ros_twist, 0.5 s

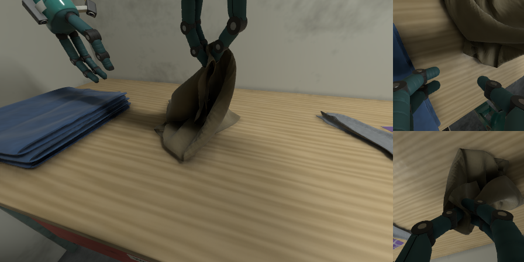R 450 60 1024, 18 -8 -98, 40 92 0, 0, tips 0 1 144, 12 12 148, -12 18 144. L 472 325 983, 3 -44 -89, -30 -86 41, 56, tips 0 37 145, 12 -36 147, -12 -36 147. Base. Head 15 35. Camera 193 23 1053, 79 21 -58, 26 -97 0

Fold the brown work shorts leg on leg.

right_twist: {linear: {x: 0.015, y: -0.056, z: 0.104}, angular: {x: -0.10, y: -0.30, z: 0.24}}
right_gripper: {position: 0.000}
right_thumb: {thumb_x: 0.000, thumb_y: 0.000, thumb_z: 0.000}
right_index: {index_x: 0.000, index_y: 0.000, index_z: 0.000}
right_middle: {middle_x: 0.000, middle_y: 0.000, middle_z: 0.000}
left_twist: {linear: {x: -0.001, y: 0.001, z: 0.000}, angular: {x: 0.00, y: 0.00, z: 0.00}}
left_gripper: {position: 0.056}
left_thumb: {thumb_x: 0.000, thumb_y: 0.000, thumb_z: 0.000}
left_index: {index_x: 0.000, index_y: 0.000, index_z: 0.000}
left_middle: {middle_x: 0.000, middle_y: 0.000, middle_z: 0.000}
cmd_vel: {linear: {x: 0.000, y: 0.000}, angular: {z: 0.000}}
head: {pan: 0.00, tilt: 0.00}
